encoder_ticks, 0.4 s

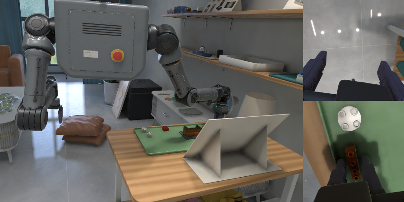R joints 20 24 48 60 6 -91 18, 374 -696 27, 0 0 -100, -97 -24 0, 30. L joints -30 0 6 132 16 -102 -21, 249 303 65, 0 0 -100, 0 -100 0, 94. Torso joints 457. Base. Camera -943 -84 591, 94 -12 -31, -10 -99 8
2272,2320,2597,2730,2112,1018,2256,30,1702,2052,2117,3548,2232,887,1809,94,457,0,0,2048

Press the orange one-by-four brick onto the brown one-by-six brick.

2273,2320,2596,2726,2112,1022,2256,0,1702,2051,2117,3548,2232,887,1809,94,457,0,0,2048
